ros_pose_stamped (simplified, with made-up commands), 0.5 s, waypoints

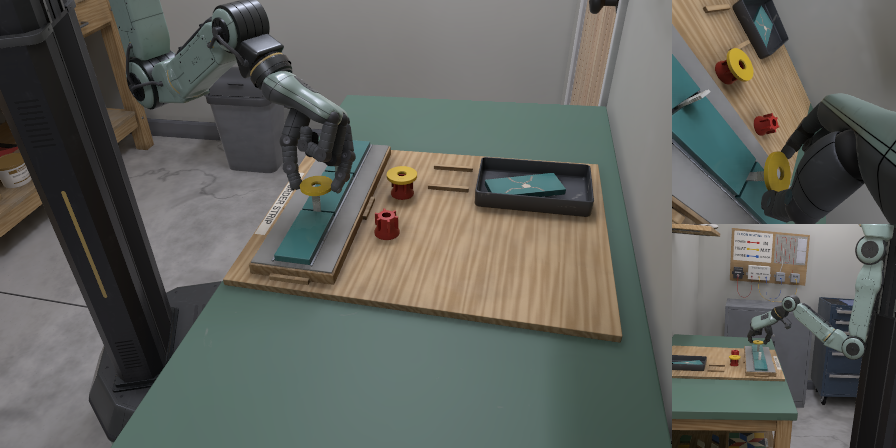R 364 -386 99, -16 -44 -88, 92 -39 3, 29, tips 20 23 148, 19 88 150, 8 52 77, -14 50 69. Camera 328 -1161 555, 6 82 -57, 99 -13 -7
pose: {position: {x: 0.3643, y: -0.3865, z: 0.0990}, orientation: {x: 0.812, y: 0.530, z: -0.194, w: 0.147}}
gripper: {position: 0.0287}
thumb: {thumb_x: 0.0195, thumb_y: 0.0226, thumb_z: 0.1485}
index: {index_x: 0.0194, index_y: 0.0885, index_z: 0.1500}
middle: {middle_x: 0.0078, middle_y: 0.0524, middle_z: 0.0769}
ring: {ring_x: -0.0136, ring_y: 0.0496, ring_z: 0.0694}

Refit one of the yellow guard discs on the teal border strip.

pose: {position: {x: 0.3606, y: -0.3839, z: 0.0970}, orientation: {x: 0.813, y: 0.530, z: -0.196, w: 0.145}}
gripper: {position: 0.0140}
thumb: {thumb_x: 0.0204, thumb_y: 0.0327, thumb_z: 0.1473}
index: {index_x: 0.0206, index_y: 0.0785, index_z: 0.1487}
middle: {middle_x: 0.0078, middle_y: 0.0546, middle_z: 0.0758}
ring: {ring_x: -0.0136, ring_y: 0.0511, ring_z: 0.0678}
